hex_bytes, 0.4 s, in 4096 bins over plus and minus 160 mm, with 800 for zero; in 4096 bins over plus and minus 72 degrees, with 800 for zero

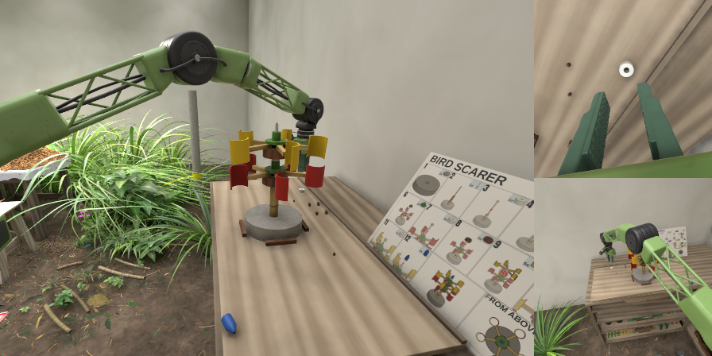R 149 315 1016, 0 100 0, 55 0 84, 32. Base. Camera 413, 1 32 95, 100 -3 0

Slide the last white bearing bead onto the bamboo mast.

80382F9BC800800800B04800800800
